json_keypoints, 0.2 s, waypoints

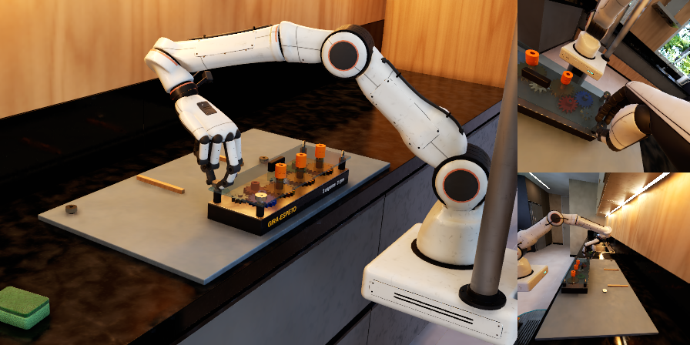R 560 186 113, -5 0 -100, -99 13 5, 14, tips 17 49 176, 34 81 177, 8 88 178, -14 59 80, -31 59 72. Base. Camera -362 1471 736, 50 -79 -36, -83 -55 5
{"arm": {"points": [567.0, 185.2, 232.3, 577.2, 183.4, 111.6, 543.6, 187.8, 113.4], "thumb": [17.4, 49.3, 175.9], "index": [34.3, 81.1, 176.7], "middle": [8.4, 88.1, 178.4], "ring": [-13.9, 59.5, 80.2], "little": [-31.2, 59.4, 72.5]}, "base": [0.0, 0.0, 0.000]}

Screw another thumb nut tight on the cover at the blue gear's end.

{"arm": {"points": [566.8, 188.1, 236.5, 577.8, 187.3, 115.7, 542.4, 188.5, 117.7], "thumb": [16.8, 47.8, 175.9], "index": [34.2, 81.7, 176.6], "middle": [8.8, 88.2, 178.8], "ring": [-13.9, 58.5, 81.0], "little": [-31.0, 58.3, 73.4]}}
